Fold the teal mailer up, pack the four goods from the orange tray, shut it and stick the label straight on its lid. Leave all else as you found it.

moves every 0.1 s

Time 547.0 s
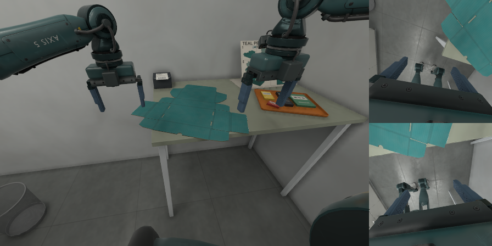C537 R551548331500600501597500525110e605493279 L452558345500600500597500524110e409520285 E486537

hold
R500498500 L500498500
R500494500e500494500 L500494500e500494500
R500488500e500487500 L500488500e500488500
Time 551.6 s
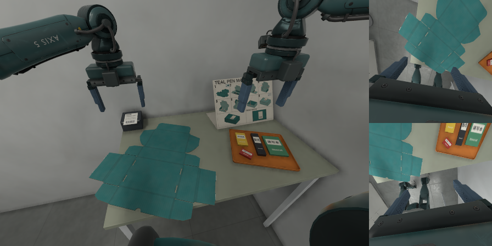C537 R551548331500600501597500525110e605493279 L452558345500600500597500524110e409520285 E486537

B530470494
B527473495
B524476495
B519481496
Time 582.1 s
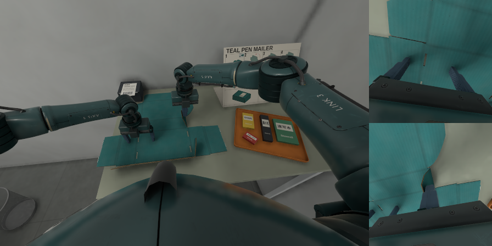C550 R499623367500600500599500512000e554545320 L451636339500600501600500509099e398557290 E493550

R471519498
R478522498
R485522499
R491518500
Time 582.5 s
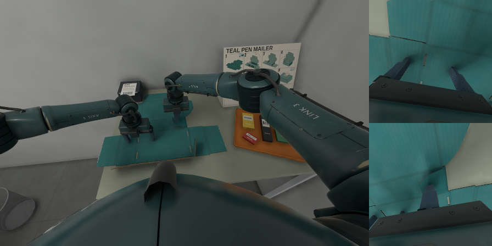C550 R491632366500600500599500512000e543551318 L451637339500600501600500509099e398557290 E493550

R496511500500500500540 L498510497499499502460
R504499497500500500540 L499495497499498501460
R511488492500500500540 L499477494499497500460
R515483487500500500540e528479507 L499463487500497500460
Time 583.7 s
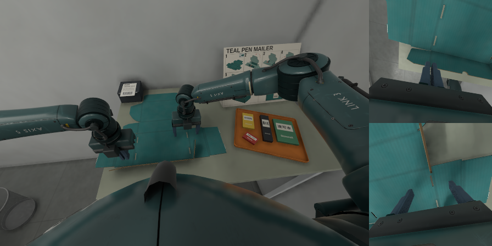C550 R502631343500600501599500512093e565544319 L449614304500600501599500512000e381545275 E493550

R502507475 L498512459
R502508475 L497525474501500500500
R502509477 L496536491503500501500
R501514485 L495538502504500501500
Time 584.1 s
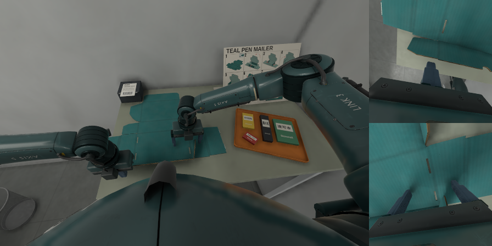C550 R503635333500600500599500512100e567544319 L447626295499600504599500512000e378550270 E493550

R500518495 L495533506
R500514499 L496524506502500500500
R501513500 L498515504502500500500
R501514500 L499507503
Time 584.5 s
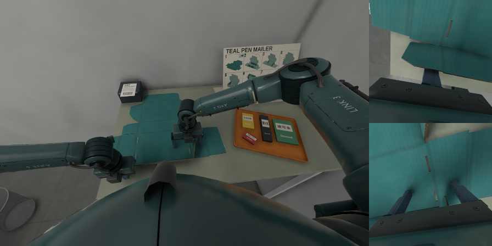C550 R503637334499600501599501512099e567546319 L446635297499600507599500512000e379555270 E493550

L500503503
hold
hold
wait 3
L499501503
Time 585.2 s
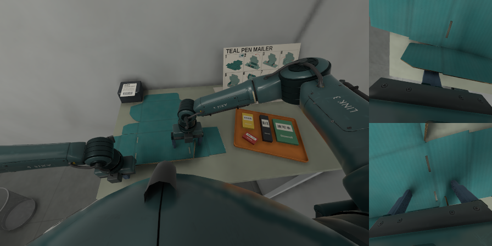C550 R503636334499600501599501512099e567546320 L446635298499600507599500512000e379555270 E493550

hold
hold
hold
L484500511502501495500
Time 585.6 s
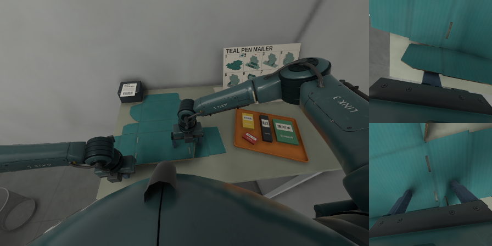C550 R503636334499600501599501512099e567546319 L446635298500600507599499512000e379555270 E493550

L470500521503502491500
L471501528503501489500e482485473
L483501532503501489500
L495501536501500493500
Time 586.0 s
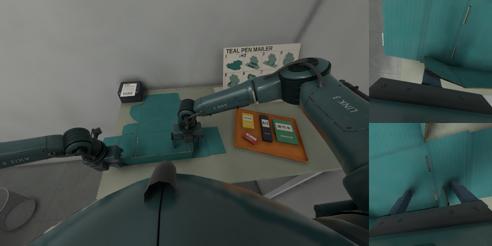C550 R503637334499600501599501512099e567546320 L435635310515598512598483510000e373551261 E493550

L505501536499500497500
L518501533495500499500
L528501529491500500500
L533501519489500501500
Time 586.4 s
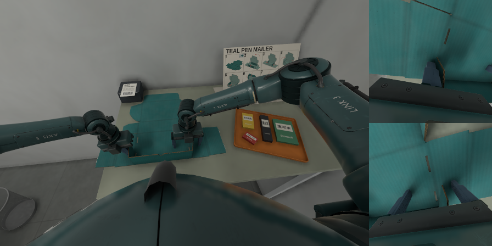C550 R503637334499600501599500512099e567546319 L444635323517599503598483511000e380553273 E493550

L533500508489500503500
L531501498493500504500
L528501492497500505500e518498519
L520501488499500504500
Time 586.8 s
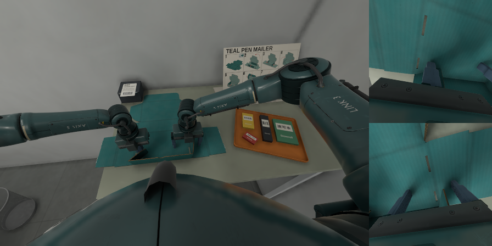C550 R503636334499600501599501512099e567546320 L457635321510599494599490512000e391554285 E493550

L513501489500501503500
L508501492
L501500500500500501500
L484497520503500505500
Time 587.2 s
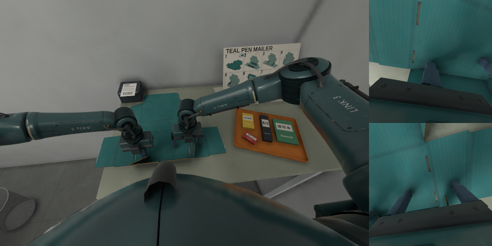C550 R503636334499600501599501512099e567546320 L459635319507600495599494512000e393554287 E493550

L467494540505500508500
L456494546504500506500
L453497543
L451500542
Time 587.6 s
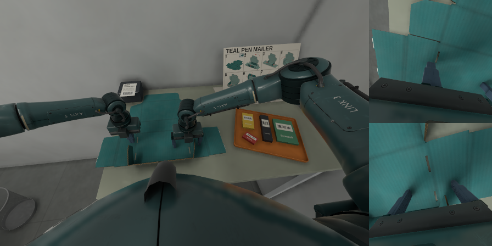C550 R503636334499600501599501512099e567546320 L440632338500600500599500512000e392550287 E493550

L452501541
L457501537
L463501533
L474502523
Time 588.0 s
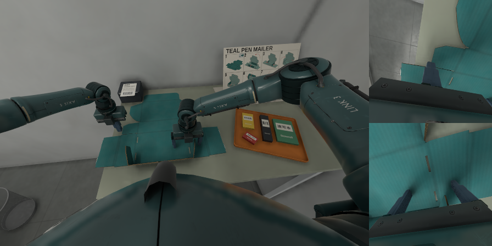C550 R503636334499600501599501512099e567546319 L423632352500600500599500512000e393551288 E493550

L485502515
L493501508
hold
hold
hold
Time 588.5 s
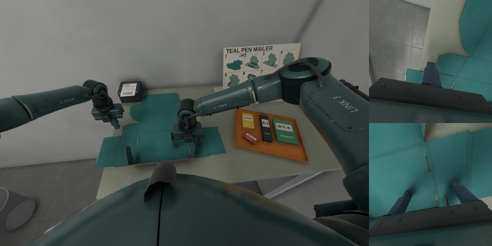C550 R503636334499600501599501512099e567546320 L420632355500600500599500512000e394552289 E493550

hold
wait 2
L500503501
hold
hold
